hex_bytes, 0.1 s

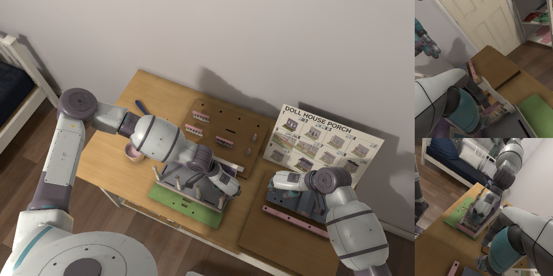R 266 1177 368, 0 100 0, -90 0 43, 11, tips 22 36 153, 23 80 155, 9 55 93. L 75 1317 412, 4 100 7, -90 0 44, 5, tips 21 -45 152, 33 -70 154, 9 -70 154. Base. Camera 1441, 0 89 45, 100 0 0

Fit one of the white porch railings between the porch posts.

800800800800800800E838008008008008008008008008007FF7FF80E800800800FFF800800800800800800800800800800800800
